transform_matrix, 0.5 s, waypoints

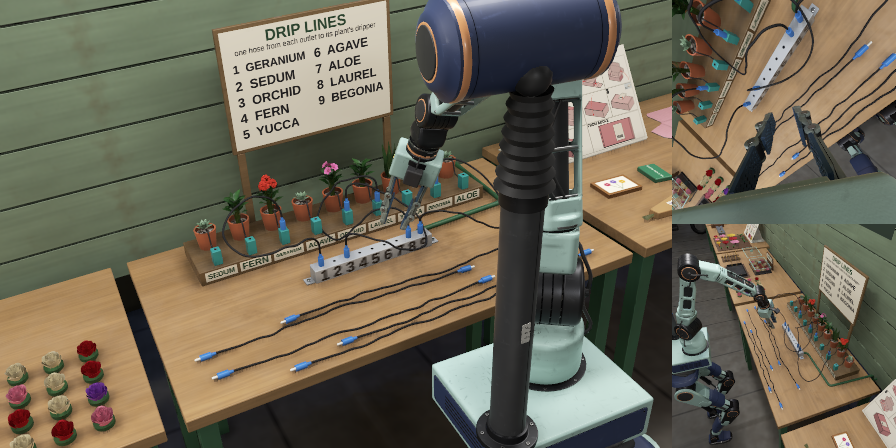R 506 32 197, 30 20 -93, -51 -79 -33, 34. Base. Camera -688 583 984, 81 -28 -52, -37 -93 -8
matrix: 0.806 -0.509 0.301 0.506 -0.575 -0.795 0.195 0.032 0.140 -0.330 -0.933 0.197; gripper: 0.034
base: 0.000 0.000 0.000

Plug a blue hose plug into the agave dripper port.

matrix: 0.527 -0.848 0.045 0.508 -0.771 -0.456 0.444 0.119 -0.357 -0.269 -0.895 0.159
